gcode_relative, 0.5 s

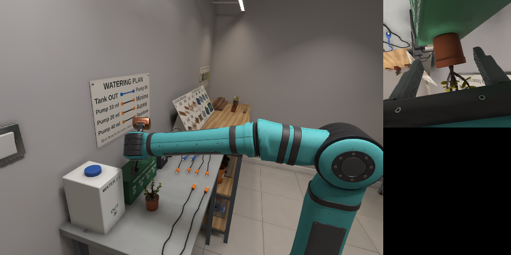R 607 -391 1006, 11 -83 -55, 99 13 0, 76. Camera 436 368 1420, -4 -93 -35, -100 2 6

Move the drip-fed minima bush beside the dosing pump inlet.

G91 G1 X-85.2 Y87.7 Z4.5 A0.5 B0.0 C16.8 S75.5
